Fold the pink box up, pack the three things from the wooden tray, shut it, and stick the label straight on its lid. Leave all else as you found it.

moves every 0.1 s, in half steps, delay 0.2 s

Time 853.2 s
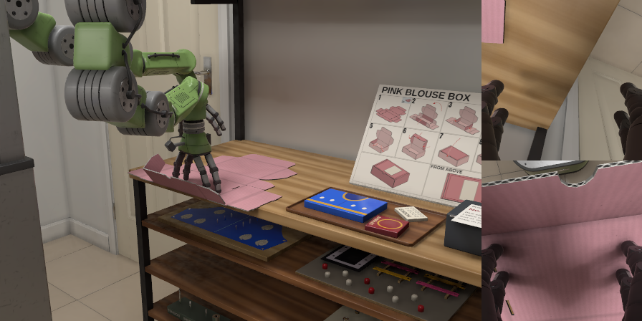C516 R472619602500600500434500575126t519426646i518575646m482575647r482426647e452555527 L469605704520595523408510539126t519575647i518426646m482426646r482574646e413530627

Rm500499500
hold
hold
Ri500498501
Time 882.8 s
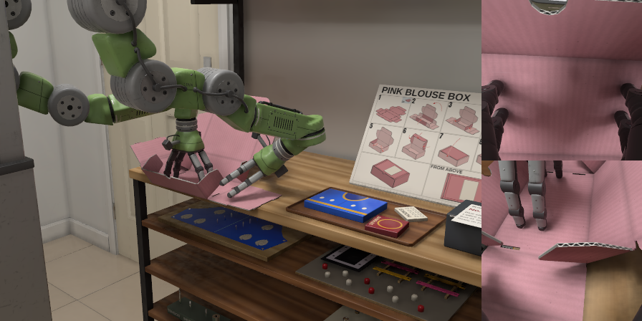C516 R501616598429560537547501588126t518399627i518602629m482602629r482398629e491545533 L467619608501600501423500563126t518575647i518426647m482426647r482574647e396558576

R468504459520500524500 Lm500503501
R466512465523502513500 Lr500497501
R463516477522508503500
R462512498513520499500
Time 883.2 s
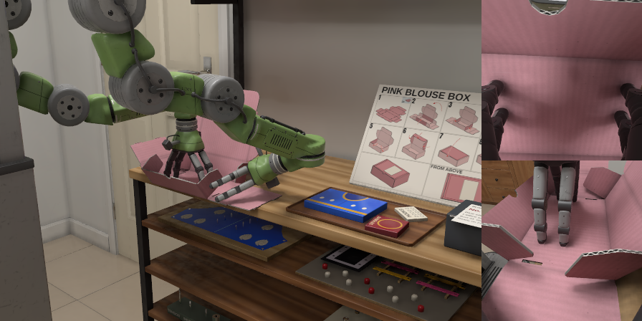C516 R495616591420541544547497588126t518399627i518603628m482602629r482398629e489550527 L467619608501600501423500563126t518575647i518426647m482426647r482574647e396558576

R467502516502528501500 Lt500489503
R480496522493522503500i500498502
R491492523491512506500
R500490524490506508500i500497503
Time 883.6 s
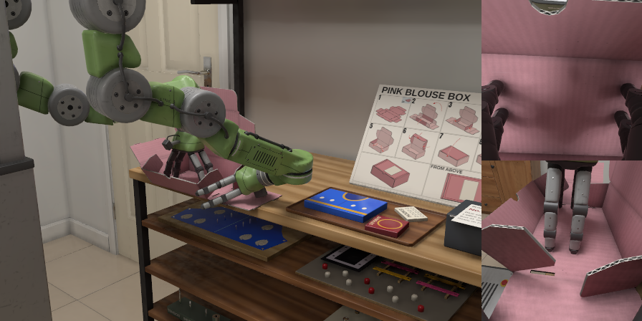C516 R489617591428537559561492579126t518399627i518604627m482602629r482398629e477554520 L467619608501600501423500563126t518575646i518426647m482426646r482574646e396558576

R503490524490504508500i500496504 Lm500502502
R500494517i500495504
R499496509497500501500t501501500i500493505
Ri500493505 Li500510504
